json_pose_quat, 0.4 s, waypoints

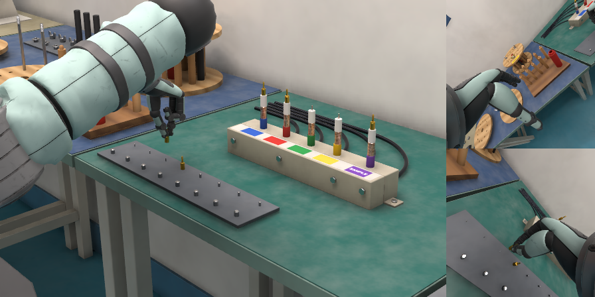R 563 64 69, 0 0 -100, 100 0 0, 0, tips 13 34 104, 14 45 106, 6 36 58. L 373 467 290, 0 0 -100, -100 0 0, 81, tips 13 10 103, 18 -89 104, 3 -90 105. Base. Camera -185 -946 544, 61 70 -38, 75 -66 -2
{"right": {"position": [0.563, 0.064, 0.069], "rotation": [0.002, 0.707, 0.707, 0.000], "gripper": 0.000, "thumb": [0.013, 0.034, 0.104], "index": [0.014, 0.045, 0.106], "middle": [0.006, 0.036, 0.058]}, "left": {"position": [0.373, 0.467, 0.290], "rotation": [0.001, 0.707, -0.707, 0.000], "gripper": 0.081, "thumb": [0.013, 0.010, 0.103], "index": [0.018, -0.089, 0.104], "middle": [0.003, -0.090, 0.105]}, "base": [0.000, 0.000, 0.000]}

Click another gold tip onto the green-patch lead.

{"right": {"position": [0.599, 0.008, 0.134], "rotation": [0.002, 0.708, 0.707, -0.001], "thumb": [0.013, 0.038, 0.103], "index": [0.015, 0.041, 0.104], "middle": [0.006, 0.036, 0.059]}, "left": {"position": [0.373, 0.466, 0.290]}}
